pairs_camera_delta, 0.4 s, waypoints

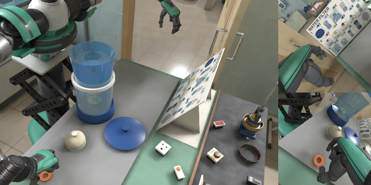R -327 275 784, -8 74 67, 34 -61 71, 31, tips 15 15 108, 16 79 109, 6 43 74, -10 40 66, -21 39 60. L 148 -336 1181, -9 73 67, -76 -49 43, 66, tips 15 -6 124, 24 -87 125, 6 -87 125, -10 -40 66, -21 -39 60. Base. Camera 800, 9 -74 -67

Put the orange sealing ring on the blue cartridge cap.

R: position x=-4 y=+29 z=+26 rotation rx=+0.3 ry=-0.7 rz=+0.0 grip=-1 thumb thumb_x=+0 thumb_y=+0 thumb_z=+0 index index_x=+0 index_y=-1 index_z=+0 middle middle_x=+0 middle_y=+0 middle_z=+0 ring ring_x=+0 ring_y=+0 ring_z=+0 little little_x=+0 little_y=+0 little_z=+0 | L: position x=+0 y=+0 z=+0 grip=+1 thumb thumb_x=+0 thumb_y=+0 thumb_z=+0 index index_x=+0 index_y=+0 index_z=+0 middle middle_x=+0 middle_y=+0 middle_z=+0 little little_x=+0 little_y=+0 little_z=+0 | base forward=+0 left=+0 turn_left=+0.0
